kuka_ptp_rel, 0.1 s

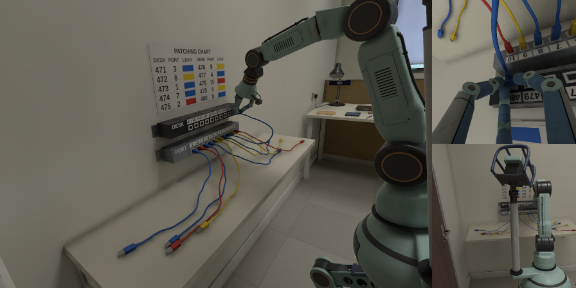R joints 10 3 93 -10 42 -39, 551 -125 224, 48 -23 -85, 74 62 25, 11, tips 0 -8 147, 21 13 144, -7 5 147. Torso joints 125. Base. Camera 43 728 413, 57 -75 -33, -80 -59 -6

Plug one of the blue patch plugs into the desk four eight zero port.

PTP_REL {A1 1.68, A2 -0.56, A3 0.99, A4 5.26, A5 -0.16, A6 -3.00}
GRIP(8.1)
SET_middle({middle_x -0.2, middle_y -1.0, middle_z 0.2})
